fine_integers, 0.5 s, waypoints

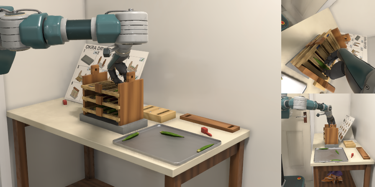R 539 -147 957, 34 -22 -91, 3 97 -22, 16, tips 15 31 125, 24 61 126, 7 61 126, -10 43 57, -22 41 52. Base. Camera -656 -1294 1342, 72 64 -25, 66 -75 0
53909,-14701,95740,-149,27718,-3183,1553,1480,3087,12482,2379,6140,12576,692,6140,12572,-1025,4251,5734,-2169,4116,5249,0,0,0

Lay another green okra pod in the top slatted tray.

53936,-14714,95875,-146,27714,-3185,2145,1488,2937,12483,2378,6463,12576,692,6484,12568,-1017,4093,6255,-2191,4025,5748,-2,-1,3
